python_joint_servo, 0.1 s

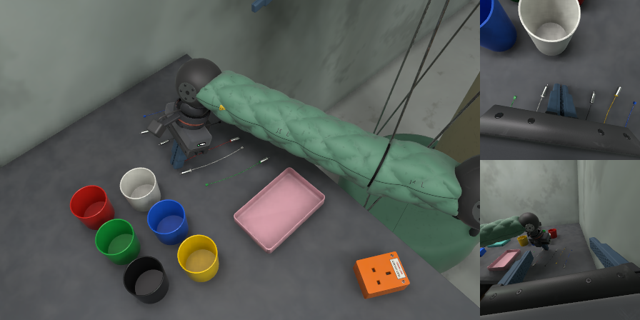R joints -17 15 -9 119 77 -30 111, 592 -116 997, 74 67 -7, 67 -73 8, 110. L joints 17 20 -35 93 6 -83 60, 753 180 815, 36 17 -92, 44 -90 0, 3. Torso joints 930. Camera 626 679 1577, -1 -54 -84, -99 9 -5
right.servo_j([-0.301, 0.257, -0.150, 2.082, 1.337, -0.532, 1.941])
right.gripper.move(0.110)
left.servo_j([0.299, 0.357, -0.618, 1.620, 0.104, -1.454, 1.055])
left.gripper.move(0.003)
torso.move(0.930)

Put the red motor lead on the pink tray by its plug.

left.servo_j([0.300, 0.358, -0.616, 1.631, 0.105, -1.466, 1.054])
left.gripper.move(0.000)
